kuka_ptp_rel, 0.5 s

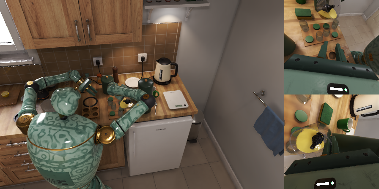R joints 124 44 -111 118 98 -111 -125, 549 -262 165, 58 -39 -71, 58 -42 70, 3. L joints 105 31 -95 85 -60 66 105, 523 1 162, -14 -77 -62, -99 14 5, 27. Torso joints 298. Base. Camera -591 -523 1215, 74 10 -67, 16 -99 2

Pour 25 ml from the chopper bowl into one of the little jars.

R: PTP_REL {A1 0.75, A2 -1.65, A3 -2.82, A4 4.60, A5 -3.41, A6 -3.98, A7 8.24}
R: GRIP(0.0)
L: PTP_REL {A1 0.02, A2 -0.02, A3 -0.01, A4 0.04, A5 -0.01, A6 -0.04, A7 0.06}
